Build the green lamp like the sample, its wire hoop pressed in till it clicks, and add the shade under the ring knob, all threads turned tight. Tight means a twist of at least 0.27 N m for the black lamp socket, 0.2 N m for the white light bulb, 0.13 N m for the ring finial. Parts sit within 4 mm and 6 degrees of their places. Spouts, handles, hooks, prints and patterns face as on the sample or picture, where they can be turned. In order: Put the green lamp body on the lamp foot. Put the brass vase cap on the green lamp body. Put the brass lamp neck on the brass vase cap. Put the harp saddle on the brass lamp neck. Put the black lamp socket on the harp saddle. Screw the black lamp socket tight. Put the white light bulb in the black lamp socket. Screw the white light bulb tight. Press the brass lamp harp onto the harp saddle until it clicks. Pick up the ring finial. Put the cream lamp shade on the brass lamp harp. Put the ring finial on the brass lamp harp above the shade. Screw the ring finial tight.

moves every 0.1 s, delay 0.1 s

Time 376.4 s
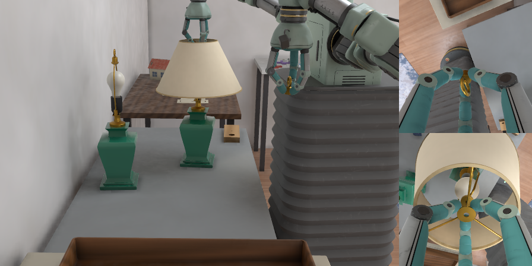C517 R501560711500600499599500485018t500484646i515508646m484509647e547513765 L552562535500600499401500485011t500513646i511493646m487492646e604537501

Lt498488494
Lt498488494
R502499501 Lt498488494
R502502502 Lt498488494
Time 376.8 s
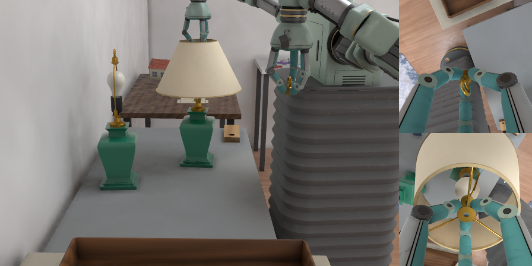C517 R501561711500600499599500485018t500484646i515508646m484509647e547513765 L552562535500600499401500485011t500513646i511493646m487492646e604537501

R502505502 Lt498488494
R502508502 Lt498488494
R502508502 Lt498488494
R501507501 Lt498488494
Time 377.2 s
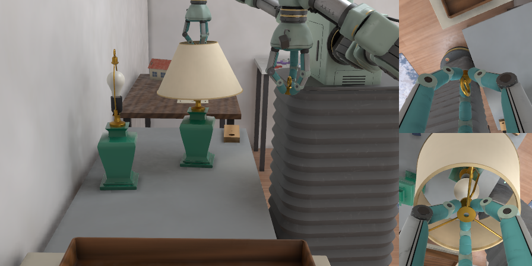C517 R501563712500600499599500485018t500484646i515508646m484509647e547514765 L552562535500600499401500485011t500513646i511493646m487492646e604537501

R501506501 Lt498488494
Lt498488494
Lt498488494
Lt498488494
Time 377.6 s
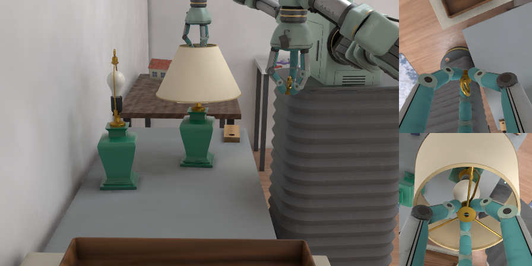C517 R501565712500600499599500485018t500484646i515508646m484509647e547515766 L552562535500600499401500485011t500513646i511493646m487492646e604537501

Lt498488494
Lt498488494
Lt498488494
R502499501 Lt498488494
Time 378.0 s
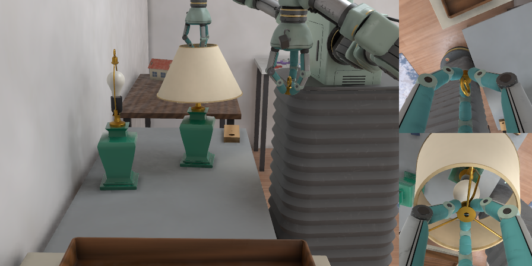C517 R501565712500600499599500485018t500484646i515508646m484509647e547515766 L552562535500600499401500485011t500513646i511493646m487492646e604537501

R502500501 Lt498488494
R502501501 Lt498488494
R501502501 Lt498488494
Lt498488494
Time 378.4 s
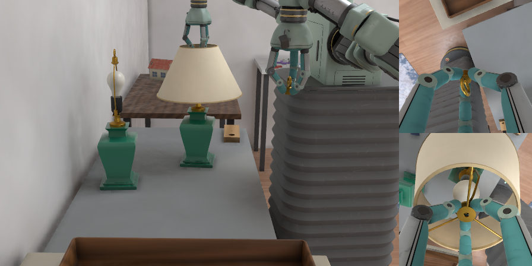C517 R501565712500600499599500485018t500484646i515508646m484509647e547516766 L552562535500600499401500485011t500513646i511493646m487492646e604537501

R501501500 Lt498488494
R501501500 Lt498488494
R501502501 Lt498488494
R501502501i499500500 Lt498488494
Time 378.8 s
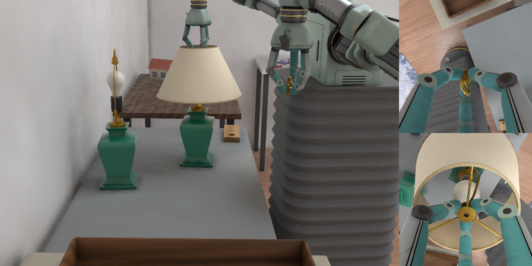C517 R501566712499600499599500485018t500484646i515508646m485509646e547516766 L552562534500600499401500485011t500513646i511493646m487492646e604537501

R501502501 Lt498488494
R501498501 Lt498488494
R501498501 Lt498488494
Lt498488494
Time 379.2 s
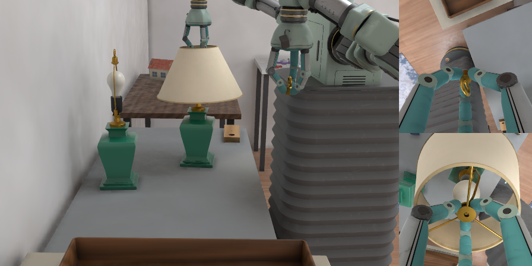C517 R501566712499600499599500485018t500484646i515508646m484509646e547516766 L552562534500600499401500485011t500513646i511493646m487492646e604537501

Lt498488494
Lt498488494
Lt498488494
Lt498488494
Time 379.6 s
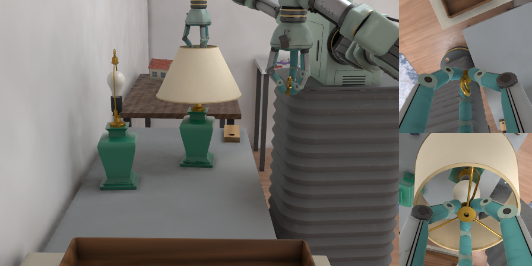C517 R501566712500600499599500485019t500484646i515508646m484509646e547516766 L552562535500600499401500485011t500513646i511493646m487492646e604537501

R501500501 Lt498488494
R501501501 Lt498489494
Lt498489494
R502502501 Lt498488494
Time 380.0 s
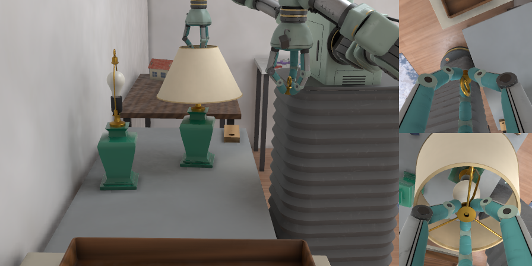C517 R501566712500600499599500485018t500484646i515508646m484509646e547516766 L552562535500600499401500485011t500513646i511493646m487492646e604537501

Lt498488494
R501502501 Lt498488494
R501502501i499500500 Lt498489494
Rt500499500i501501500m499501500 Lt498489494
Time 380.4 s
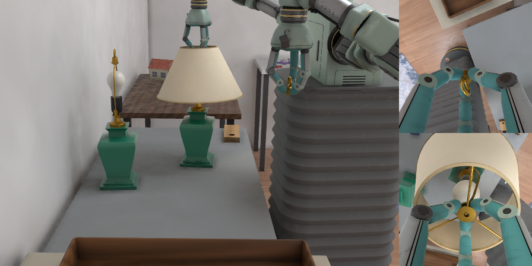C517 R501566712499600499599501485019t500484646i515508646m484509646e547516766 L552562534500600499401500485011t500513646i511493646m487492646e604537501

R501502501t500497500i502501500m498502500 Lt498488494
Lt498488494
Ri501501500m499501500 Lt498488494
Lt498489494m518512488
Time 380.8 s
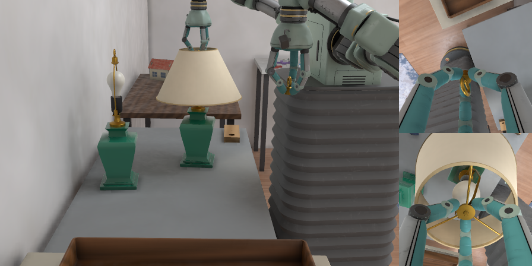C517 R501567712500600499599500485025t500481646i518509647m481511647e547517766 L552562535500600499401500485011t500513646i511493646m487492646e604537501

R502499500500500500500 Lt498489494
Lt498488494
R501500500 Lt498488494m519511488
R501500501 Lt498488494
